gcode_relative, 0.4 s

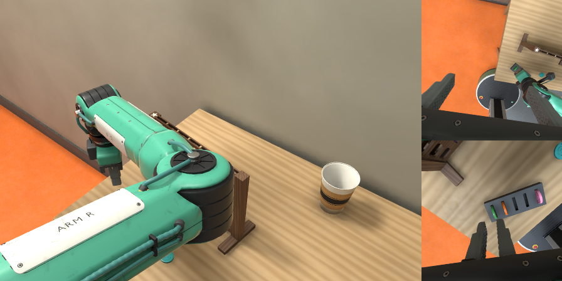R 580 32 121, 0 0 -100, -63 -78 0, 16. L 688 210 515, 0 0 -100, 0 -100 0, 110. Camera 213 -533 804, 59 46 -67, 62 -79 0

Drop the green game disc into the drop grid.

T1 G91 G1 X-10.0 Y5.5 Z-37.9 A-0.1 B0.1 C8.6 S15.9
T2 G91 G1 X-0.2 Y0.4 Z0.0
